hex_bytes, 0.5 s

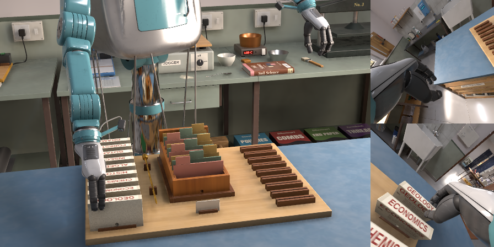R -215 600 1080, 0 100 0, 18 0 -98, 13, tips 15 34 124, 20 62 125, 4 63 126. L 423 409 1728, 0 100 0, -63 0 78, 29, tips 15 -25 124, 21 -69 125, 4 -69 125. Base. Camera 690, -1 36 93, 100 3 0

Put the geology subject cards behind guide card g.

8468084F3800800800FF4800800800800800800800800800800800800800800800B1B800800800800800800800800800800800800
